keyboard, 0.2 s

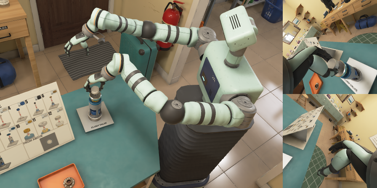R -169 797 870, 0 100 0, -98 0 -20, 68, tips 13 -1 105, 18 79 105, 4 80 105. L -76 880 743, 0 100 0, 99 0 13, 30, tips 13 -19 104, 17 -61 105, 4 -62 105. Base. Camera 1105, 11 76 64, 99 -15 0

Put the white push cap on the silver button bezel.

L> f1 x15
